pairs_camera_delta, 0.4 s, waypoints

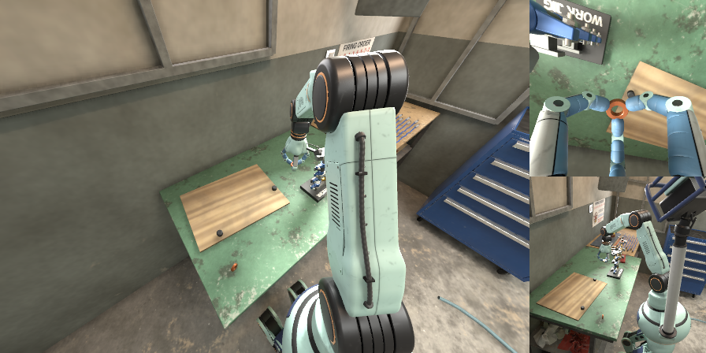R 127 -48 776, 1 69 72, -92 29 -27, 25, tips 0 -21 132, 18 10 132, -17 10 132. Base. Head -37 47. Camera 709, 0 -69 -73

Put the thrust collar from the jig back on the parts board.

position x=-60 y=+109 z=+43 rotation rx=-0.1 ry=-1.9 rz=-1.6 grip=-15 thumb thumb_x=+0 thumb_y=+2 thumb_z=-1 index index_x=-3 index_y=-2 index_z=-2 middle middle_x=+4 middle_y=-2 middle_z=-2 | base forward=+0 left=+0 turn_left=+0.0
